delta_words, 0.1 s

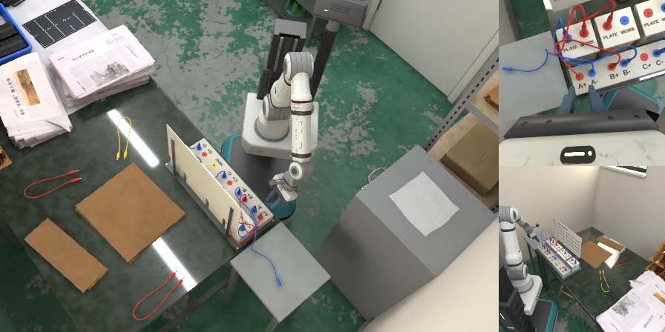R 270 1740 821, -36 91 -19, -47 -1 88, 25. Base. Camera 1888, 9 87 49, 99 -10 0

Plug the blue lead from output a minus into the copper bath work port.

R right 21 up 2 near 23 tipaway 5 cw 9 tipright 12 B500500500
